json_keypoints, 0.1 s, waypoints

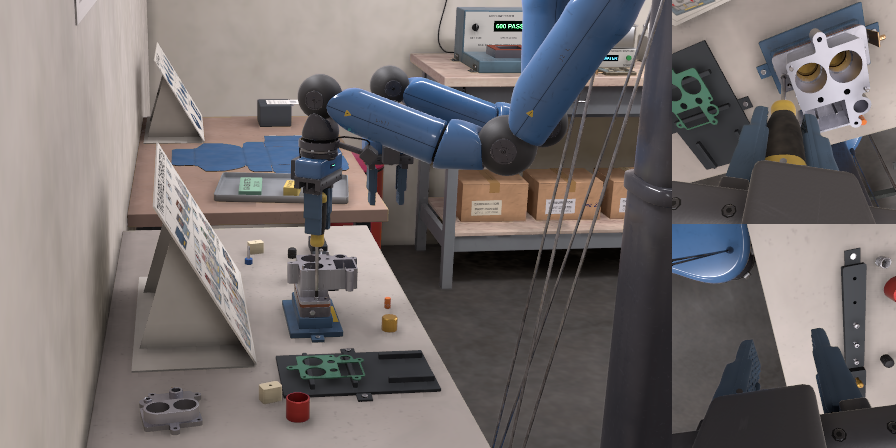R 359 -215 177, 0 0 -100, 100 0 0, 46. L 526 27 201, 0 0 -100, -52 -86 -1, 28. Base. Camera 749 1764 746, -14 -94 -30, -99 14 2
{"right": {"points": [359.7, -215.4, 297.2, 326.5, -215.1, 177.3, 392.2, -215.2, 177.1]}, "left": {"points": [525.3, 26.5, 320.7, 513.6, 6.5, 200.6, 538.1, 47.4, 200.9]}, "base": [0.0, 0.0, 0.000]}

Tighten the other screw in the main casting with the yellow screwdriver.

{"right": {"points": [359.8, -215.1, 297.8, 326.6, -214.4, 177.9, 392.3, -214.6, 177.7]}, "left": {"points": [524.4, 27.1, 319.4, 516.4, 22.3, 199.4, 533.8, 32.2, 199.5]}, "base": [0.4, -0.6, 0.000]}
